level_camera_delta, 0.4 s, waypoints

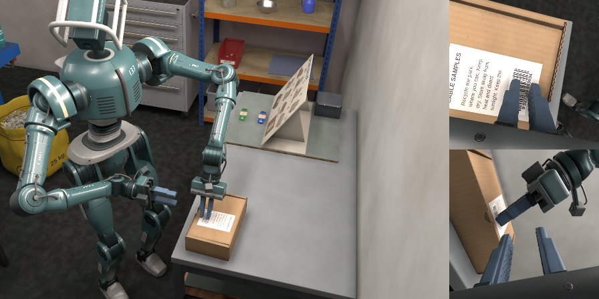R -139 1046 1013, 97 0 -26, 0 -100 -1, 30. L -28 1088 983, -10 92 -37, -96 1 28, 12. Base. Camera 1174, 2 63 77, 100 -3 0

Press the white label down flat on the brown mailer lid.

R501500499500501500500 L499477503501500501499 B500500500
